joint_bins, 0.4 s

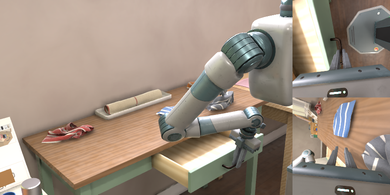R joints 55 51 -81 88 128 -48 6, 585 -169 922, 0 82 -57, 0 -57 -82, 26. L joints 41 13 -117 129 18 -104 33, 227 16 783, 26 -1 -97, -97 0 -26, 11. Torso joints 838. Base. Camera -589 1182 1622, 73 -59 -34, -64 -77 -4

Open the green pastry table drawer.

128 128 128 128 128 128 128 53 128 129 129 129 124 126 131 1 128 128 128 128
